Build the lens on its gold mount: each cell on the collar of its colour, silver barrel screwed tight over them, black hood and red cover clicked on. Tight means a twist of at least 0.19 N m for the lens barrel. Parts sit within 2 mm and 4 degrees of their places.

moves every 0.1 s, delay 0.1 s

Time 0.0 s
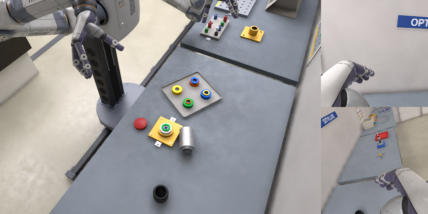C554 R464609368566557451436507423096t515488623i521606624m504606625r487607622l472604602e371608406 L559632454505564423411538526096t515512623i521394624m504394625r487393622l472396602e551679543

hold
B500496500
B500487500
B500474500
B500461500
B500450500
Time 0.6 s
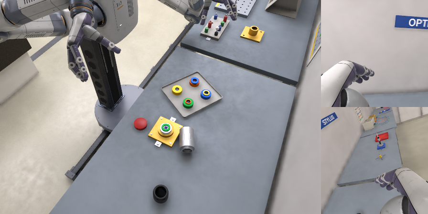C554 R461609363565557450436506423096t515488623i521606624m504606625r487607622l472604602e369608401 L556632448505564423411538526096t515512623i521394624m504394625r487393622l472396602e549679539

B500442500
B500438500
B500437501
B500438501
B500443500
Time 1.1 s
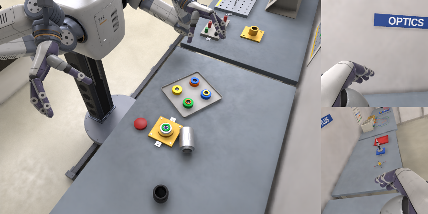C554 R445610333566557451436507423096t515488623i521606624m504606625r487607622l472604602e354608374 L541632419505564423411538526096t515512623i521394624m504394625r487393622l472396602e534679512

B500450500
B500460500
B500471500
B500484500
hold
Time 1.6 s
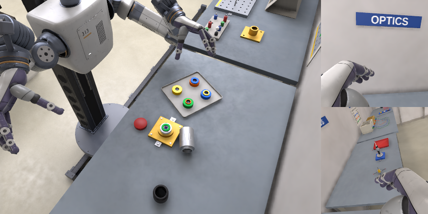C554 R434610313566557451436507423096t515488623i521606624m504606625r487607622l472604602e342608352 L530632399505564424411539526096t515512623i521394624m504394625r487393622l472396602e522679490

hold
hold
hold
hold
B500500500
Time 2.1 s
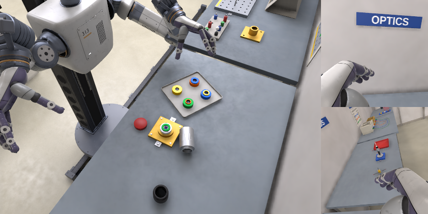C554 R435609314566557451436507423096t515488623i521606624m504606625r487607622l472604602e342608351 L530632399505564423411538526096t515512623i521394624m504394625r487393622l472396602e522679489

Li499500500m500505500r500501500
Li497500500m500529496r500518501l500505503
Li496500500m501553477r501547490l503533506
Li495500500m502552460r502562461l507560489
Lm502530456r502544450l507557460
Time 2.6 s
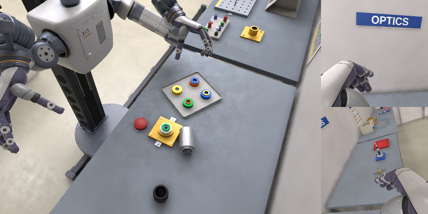C554 R435609314566557451436507423096t515488623i521606624m504606625r487607622l472604602e342608351 L530632399505564423411538526081t515512623i518395624m505438612r488429617l474418609e522679489

Lm501510472r501517458l502529455
Lm500501489l500504471
Lm500501497r501500494l500498489
Lr501500498l501500496
Ll501500498
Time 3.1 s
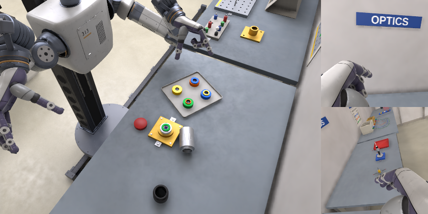C554 R435609314566557451436507423096t515488623i521606624m504606625r487607622l472604602e342608351 L530632399505564423411538526072t515512623i515395624m506456575r490460567l478461561e522679489

Lr500500499
hold
L500505501501502497500t500490502i500516502
L499516503504505490500t500488502i500517502
L499526505507509483500t500487501i500514501
L498531507509513478500t500490500i500504500
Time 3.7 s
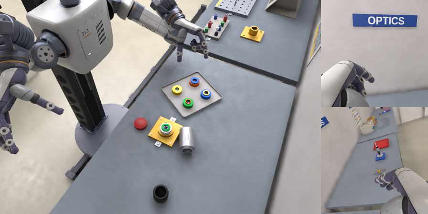C554 R434610313566557451436507423096t515488623i521606624m504606625r487607622l472604602e342608351 L530636400508566425416545531054t515502625i515410626m506456575r490460566l479461560e522681492

L498531507511516475500t500499500i500503500m500500499
L498529506512517475500t500487500i501517499m500500497r500500498l500500498
L498527505513518475500t500499500i500501500m500500499r500500499l500500499
L498525504513518476500t501482499i501514499m500500499r500500498l500500498
L498525504514519476500t500503499i500491500m500500502r500500501l500500501
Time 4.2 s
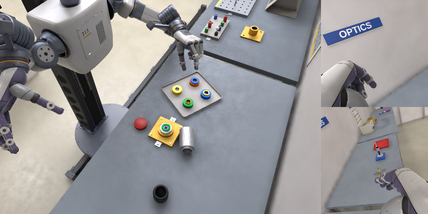C554 R435609313566557451436507423096t515488623i521606624m504606625r487607622l472604602e342608351 L529651403518575436453564561038t515491625i515419626m506456573r490460565l478461559e522684511

L499524504515519477500
L499523504515519478500i499489500m500500501
L498523503515519479500
L498524503517520479500
L499525504518520479500
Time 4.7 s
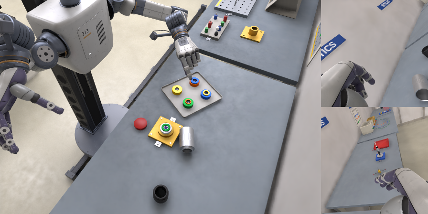C554 R435609314566557451436507423096t515488623i521606624m504606625r487607622l472604602e342608351 L529663405530580448501554584044t515493624i515413626m506456574r490460566l478461560e524676523

L499526504518520480500
L499528504518520481500
L499530504519520483500
L499533504520520483500
L499533503517517486500
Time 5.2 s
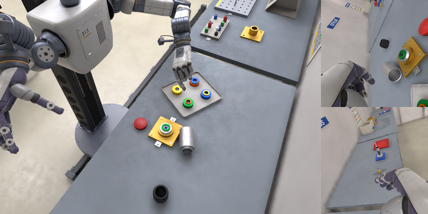C554 R435609314566557451436507423096t515488623i521606624m504606625r487607622l472604602e342608351 L529677408541582461544519588044t515494624i515413626m506456574r490460566l478461560e527667525

L500531502512512490500
L500524502507506495500
L501513501
hold
hold
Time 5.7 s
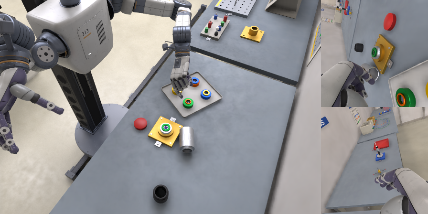C554 R435609314566557451436507423096t515488623i521606624m504606625r487607622l472604602e342608351 L529688409547582468557500582044t515494624i515413626m506456574r490460566l478461560e528666522

hold
L502506498
L505513496
L506521496
L506526496
L505530497
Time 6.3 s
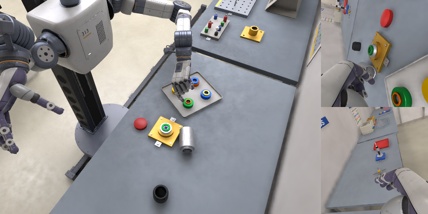C554 R435609313566557451436507423096t515488623i521606624m504606625r487607622l472604602e342608351 L531694408547582468557500582044t515494624i515413626m506456574r490460566l478461560e527668521

L503529497
L502526498e497508502
L501520499
L501511500
hold
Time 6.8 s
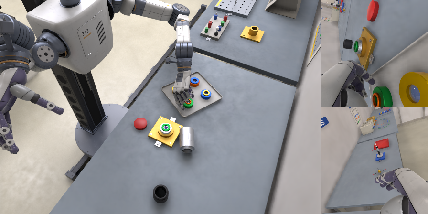C554 R435609313566557451436507423096t515488623i521606624m504606625r487607622l472604602e342608351 L532707407547582468557500582044t515494624i515413626m506456574r490460566l478461560e525674522

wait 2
L500500500t500494500i500504500
hold
Lt500494500i500504500
Lt500496500i500504500
Lt500497500i500505500
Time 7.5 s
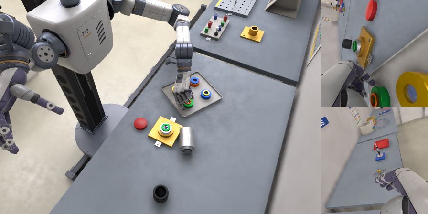C554 R435609313566557451436507423096t515488623i521606624m504606625r487607622l472604602e342608351 L532707407547582468557500582037t515488624i515416626m506456574r490460566l478461560e525674522

Lt500497500i500505500
Lt500497500i500505500
Lt500496500i500505500
Lt500496500i500506500
Lt500499500i500502500
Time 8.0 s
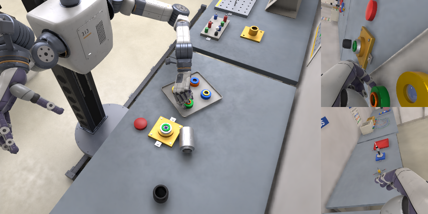C554 R435609313566557451436507423096t515488623i521606624m504606625r487607622l472604602e342608351 L532707407547582468557500582029t515484624i515424626m506457574r490460566l478461560e525674522

Lt500494500i501507499m500500499r500500499l501500499
Lt501489499i502512498m500500497r500500497l501500497
Lt501485498i502515497
Li501514497m500500497r500500497l501500497
L497494497500501500500t501484497i501515497m500500497r500500497l500500498
L493484491m500500497l500500498
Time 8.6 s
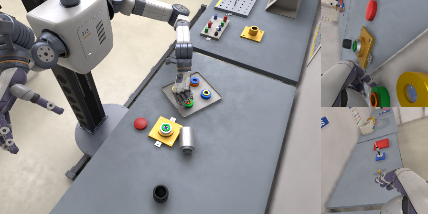C554 R435609313566557451436507423096t515488623i521606624m504606625r487607622l472604602e342608351 L532707407547582468557500582027t515483625i516426625m506457571r490460563l479461557e525674522

L486475481500504500500m500500497r500500497l500500498
L478473469500507500500
L472475460500511500500m500500497r500499497l500499498
L468480455500513500500
L467486454500514500500m500500497l500499498
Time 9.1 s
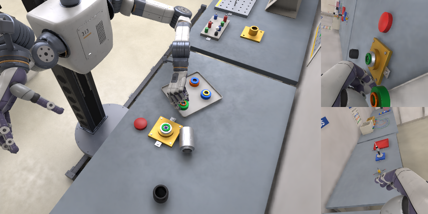C554 R435609314566557451436507423096t515488623i521606624m504606625r487607622l472604602e342608351 L524697395543582463565500576027t515483624i515426625m506456567r491460559l479460554e528671509

L466491453500513500500m500499498r499499498
L469499458500510500500
L475506466499506500500
L484509478499503500500m500499499r500498499l500499499
L493506491
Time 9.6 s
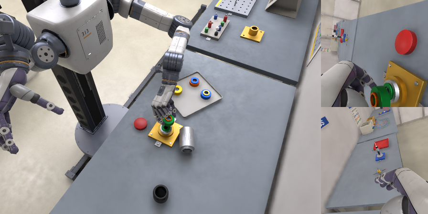C554 R434610313566557451436507423096t515488623i521606624m504606625r487607622l472604602e342608351 L508694374536582456578500563027t515483624i515426625m506456564r490458556l478459552e525669487

hold
hold
hold
L501504500
L502507500
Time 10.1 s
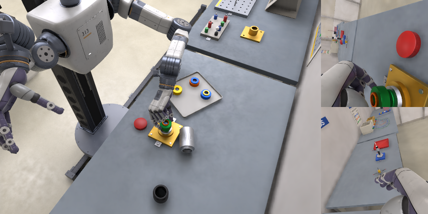C554 R435609314566557451436507423096t515488623i521606624m504606625r487607622l472604602e342608351 L506695372535582455578500562027t515483624i515426625m506455563r490457556l478458551e524670485

L502508500
L501506500
L500505500
L500504500
L500504500
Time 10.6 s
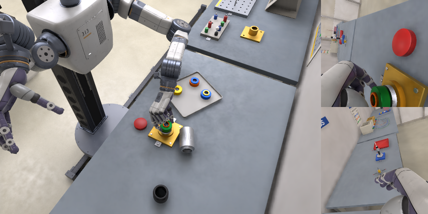C554 R435609314566557451436507423096t515488623i521606624m504606625r487607622l472604602e342608351 L507698372535582455578500562027t515483624i515426625m506455563r490457556l478458551e524672485

L500504500
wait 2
Lt501489498i501511498
L500500500t500496500i500504500
Lt500501500i500499500
L501498500t500503500i500497500
L500488503t500505500i500495500
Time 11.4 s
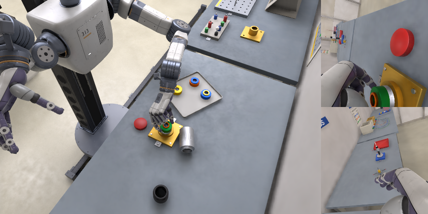C554 R434609314566557451436507423096t515488623i521606624m504606625r487607622l472604602e342608351 L507700372535582455578500562030t514484624i515424625m506455563r490457556l478458551e523673485

L500476509t501511500i501488500m500501505r500502504l500502504e507485506
L503467520500498500500t500508500i500490500m500502507l500501503
L508464532501496501500i500494500m500502507r500502507l501502506
L516469545501492501500t500501500m500500506r500500504l501500503
L522477553501489502500m500500504r500500504l500500503
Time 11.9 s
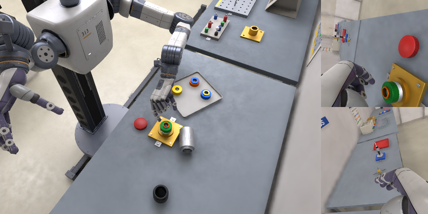C554 R434609313566557451436507423096t515488623i521606624m504606625r487607622l472604602e342608351 L509686381537583457576500565044t515494624i515412626m506457570r490459562l478460556e527666491

L526489557501486502500m500500503l500500502
L527497558502485502500r500500502
L528503557502483501500r500500502
L529507557501483500500l500500501
L529511555501484500500r500501501
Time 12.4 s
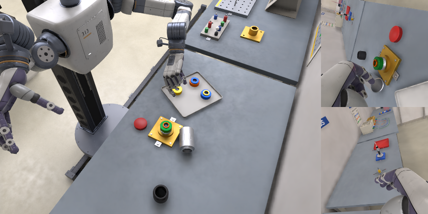C554 R435609313566557451436507423096t515488623i521606624m504606625r487607622l472604602e342608351 L523683409544584469557501582044t515494625i515412626m506457574r490459565l478460558e529664517

L529515555501485500500
L528518551500487500500l501501501e481497553
L527521546500489499500e480495548
L521521534
L515520523500497499500
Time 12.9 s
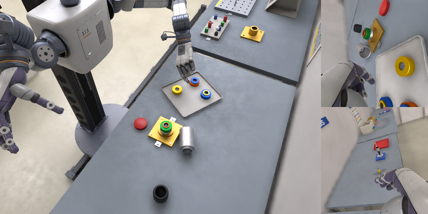C554 R435609314566557451436507423096t515488623i521606624m504606625r487607622l472604602e342608351 L537691435551584479537500593044t515494625i515412626m506457574r490460566l479461560e521663545

L509512512500499500500
hold
hold
hold
L502506499
L505513498
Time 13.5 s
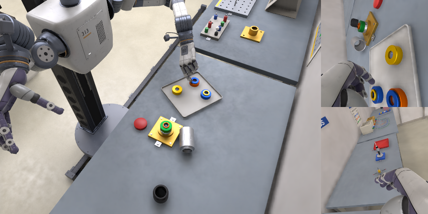C554 R434609313566557451436507423096t515488623i521606624m504606625r487607622l472604602e342608351 L540695439551584480536500593044t515494625i515412626m506457574r490460566l479461560e518663551

L506521498
L505524498
L503523499
L501518500
L500510500
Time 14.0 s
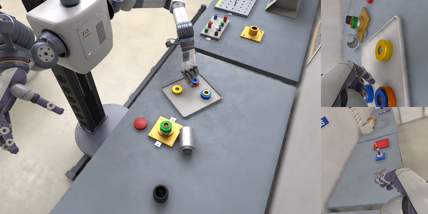C554 R435609313566557451436507423096t515488623i521606624m504606625r487607622l472604602e342608351 L542705438551584480536500593044t515494625i515412626m506457574r490460566l479461560e517667550

hold
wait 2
Lt500496500i500504500
hold
Lt500496500i500504500
Lt500497500i500504500
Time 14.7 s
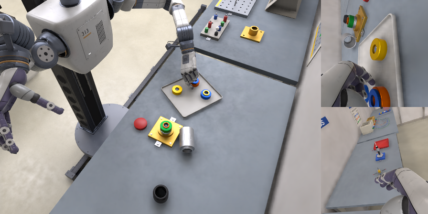C554 R435609313566557451436507423096t515488623i521606624m504606625r487607622l472604602e342608351 L542707438551584480536500593040t515491625i515415626m506457574r490460566l479461560e517668550

Lt500497500i500504500
Lt500497500i500505500
Lt500497500i500505500
Lt500497500i500505500
Lt500496500i500506500
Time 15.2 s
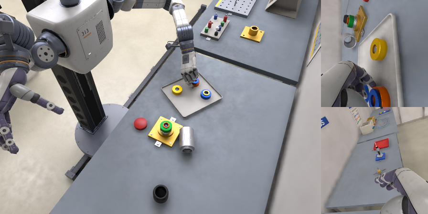C554 R435609313566557451436507423096t515488623i521606624m504606625r487607622l472604602e342608351 L542707438551584480536500593032t515487625i515422626m506457574r490460566l479461560e517668550

Lt500496500i500506500
Lt500499500i500502500
Lt501494499i501507499m500500499r500500499l500499499
Lt501488498i501512497m500500497r500500497l500500497
Lt501485498i502515497l501500497
L498496496m500500497r500500497l501500497
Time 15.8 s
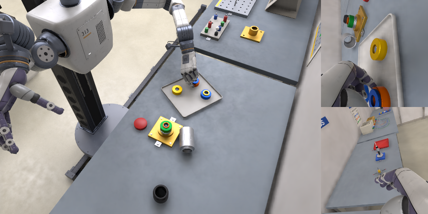C554 R435609313566557451436507423096t515488623i521606624m504606625r487607622l472604602e342608351 L542707438551584480536500593028t515485624i515426626m506457573r490460566l479461559e517668550

L495487489t501484498i502515497m500500497r500500497l501499497
L489479478500501500500m500500497r500500497
L482476466501504500500m500500497r500500497l500500498
L477478457501508501500i501515497m500500497r500500497l500500498
L475481452501511501500
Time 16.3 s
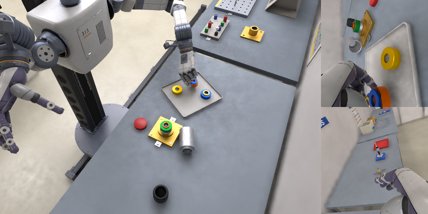C554 R435609314566557451436507423096t515488623i521606624m504606625r487607622l472604602e342608351 L538701431550584479538500593027t515484624i516427625m506457568r490460560l479460554e521668543

L475484451500513501500m500500497r500499498l500499498
L475486451500515501500
L475488452500516501500e511495451
L474489451500516500500m500499499r499499499l500499499
L474491451499516500500
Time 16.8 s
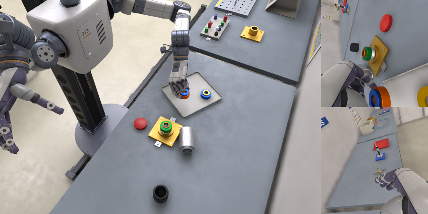C554 R435609314566557451436507423096t515488623i521606624m504606625r487607622l472604602e342608351 L525693407543585470558500582027t515484624i515427625m506457564r491459557l479459552e528668519

L474492450499515500500
L475494451499513499500m500499499r500498499
L475496451499511499500
L477501456499508499500
L481506465
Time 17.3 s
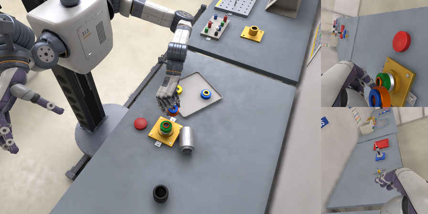C554 R435609313566557451436507423096t515488623i521606624m504606625r487607622l472604602e342608351 L512689382535584460576500565028t515484624i515427625m506455563r490457556l478458551e527667493

L488507478
L495504490
L499501498
L500500501499500500500
hold
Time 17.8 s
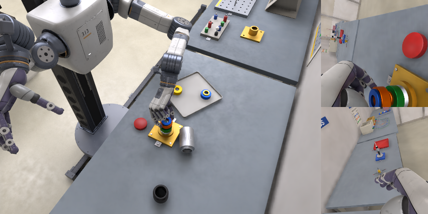C554 R435609313566557451436507423096t515488623i521606624m504606625r487607622l472604602e342608351 L507692371534584458578500563028t515484624i515427625m506455562r490457556l478458551e524667483

L500500500
L500502500
L499505500
L499506500
L500506500
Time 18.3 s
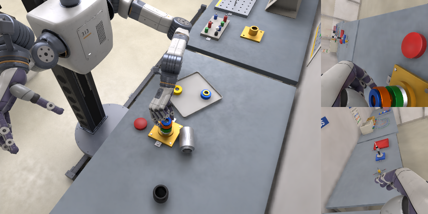C554 R435609313566557451436507423096t515488623i521606624m504606625r487607622l472604602e342608351 L507693371534584458578500563028t515484624i515427625m506455562r490457556l478458551e524668483

L500505500
L500504500
L500503500
L500503500
hold
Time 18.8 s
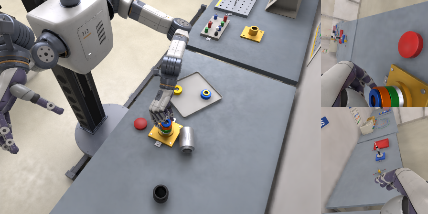C554 R435609313566557451436507423096t515488623i521606624m504606625r487607622l472604602e342608351 L507695371534584458578500563028t515484624i515427625m506455562r490457556l478458551e524670483

L500501500
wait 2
Lt501492499i501507499
L500500500t501500500i500501500
Lt500502500i500498500
L500498501t500504500i500496500
L501488504t500510500i500488500m500501503r500501502l500501501
L504478510i500487500m500501506r500500504l501503503e506487507
L513472522500497500500t500505500i500492500m500500507r500501503l500502505e510483519
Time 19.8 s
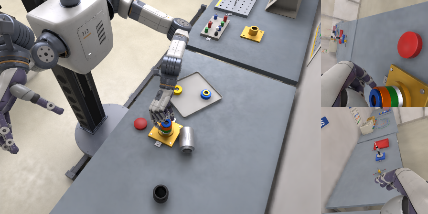C554 R435610313566557451436507423096t515488623i521606624m504606625r487607622l472604602e342608351 L507694372534584458578500563036t515489625i515421626m506455563r490457556l478459551e524669484

L524474534500494500500m500500506r500502506l500501503
L534481544500490500500m500500505r500502505l500500502
L540490548500487500500m500501504r500501505l501500502
L543500548500485500500r500500502
L544506547500484499500r500500502l500500502
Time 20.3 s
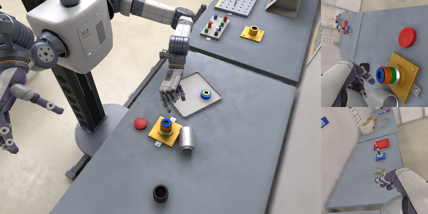C554 R435609314566557451436507423096t515488623i521606624m504606625r487607622l472604602e342608351 L519683389539584462570500572045t515494625i515413626m506456573r490460564l478461556e529664500

L543511546499483498500m500500501l500500502
L544514546499484498500
L542517543499486498500l500500502e492503545
L539520538499489499500e491503539
L530521528499493499500e492504527
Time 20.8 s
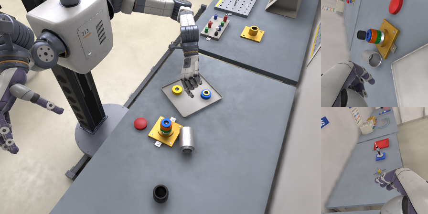C554 R434609314566557451436507423096t515488623i521606624m504606625r487607622l472604602e342608351 L542689412550582472548500588045t515494625i515413626m506457574r490460566l479461559e527666524

L522519518500496499500
L512512509
L505505503
hold
hold
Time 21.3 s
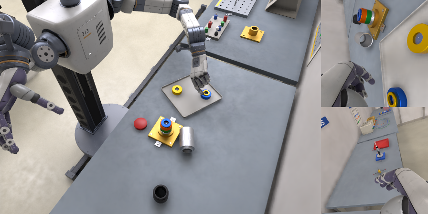C554 R435609313566557451436507423096t515488623i521606624m504606625r487607622l472604602e342608351 L551696420553581475542500591045t515494625i515413626m506457574r490460566l478461560e525667533

L502506499
L504512497
L506520497
L505523497
L503522498
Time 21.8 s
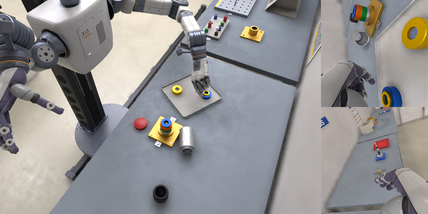C554 R435609313566557451436507423096t515488623i521606624m504606625r487607622l472604602e342608351 L553701420553581476542500591045t515494625i515413626m506457574r490460566l478461560e525669532

L501517499
L500510500
hold
hold
hold
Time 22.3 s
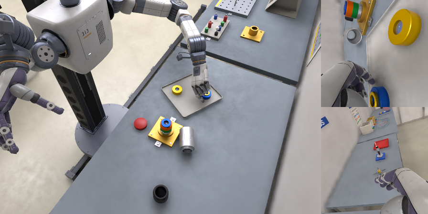C554 R435609313566557451436507423096t515488623i521606624m504606625r487607622l472604602e342608351 L553707419553581476542500591045t515494625i515413626m506457574r490460566l478461560e524672531

Lt500496500i500504500
hold
Li500504500
Lt500497500i500504500
Lt500497500i500505500
Lt500497500i500505500
Lt500497500i500505500
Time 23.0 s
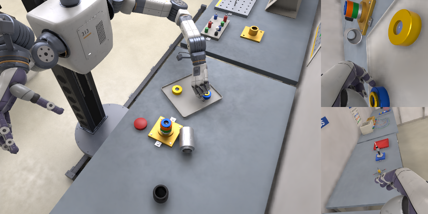C554 R435609313566557451436507423096t515488623i521606624m504606625r487607622l472604602e342608351 L553707419553581476542500591036t515489625i515419626m506457574r490460566l478461560e524672531

Lt500497500i500505500
Lt500496500i500505500
Lt500496500i500506500
Lt500499500i500502500
Lt501494499i501506499m500500499r500500499l501500499
Lt501488498i501511497m500500497r500500497l501500497
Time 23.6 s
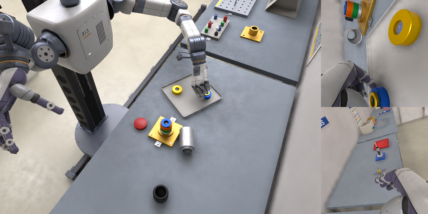C554 R434609313566557451436507423096t515488623i521606624m504606625r487607622l472604602e342608351 L553707419553581476542500591030t515486625i515425626m506457574r490460566l478461560e524672531

Lt501485498i501515497
L498495498m500500497r500500497l501500497
L494486493t501485498i502515497m500500497r500500497l501500497
L486477485500501500500m500500497r500500497
L477473477501504500500m500500497r500500497l500500498
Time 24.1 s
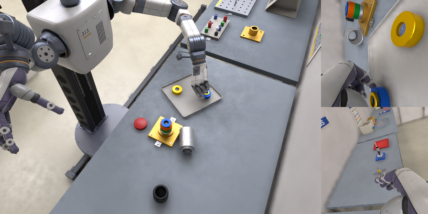C554 R435609314566557451436507423096t515488623i521606624m504606625r487607622l472604602e342608351 L553705418553581476542500591028t515484624i515427625m506457570r490460562l479461556e524672531

L471473470501507500500m500500497r500500497l500500498
L468476467500510501500
L466478465500512501500m500500497r500499498l500499498
L466480466500513501500e507489466
L466482465500514501500e505490465
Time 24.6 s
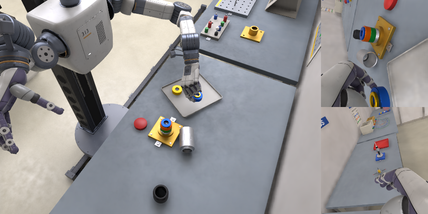C554 R435609313566557451436507423096t515488623i521606624m504606625r487607622l472604602e342608351 L539693404549582470553500585028t515484624i515427625m506457566r491460558l479461553e528669517

L465484464500514500500m500499498r499499499l500499499
L464486464500514500500
L465489464499513500500
L465491464499512500500r500499499l500499499
L464495464499510499500
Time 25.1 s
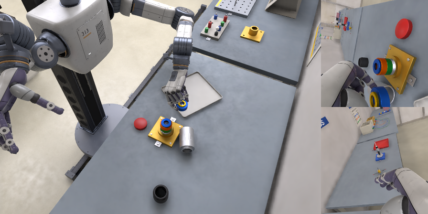C554 R434609313566557451436507423096t515488623i521606624m504606625r487607622l472604602e342608351 L521685386540582459571500570028t515485624i515427625m506456563r490459557l478459551e529665499

L468501468499507499500
L476509475
L485511485
hold
hold
